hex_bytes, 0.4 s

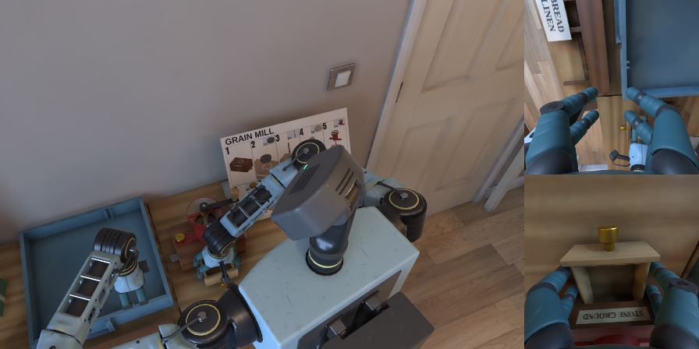R -111 1231 674, -9 98 20, -95 -2 -32, 99, tips 19 -58 131, 19 57 132, -19 59 131, -19 -58 132. L -290 1065 504, 0 100 0, -29 0 96, 36, tips 19 27 131, 19 -26 131, -19 -26 131, -19 26 131. Base. Camera 1274, 1 77 64, 100 -2 0

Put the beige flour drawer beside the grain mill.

82980864480780B7EE4E28028967FE80076D80180076980180087C7FF800800800800800800AB8800800800800800800800800800800800800800800800
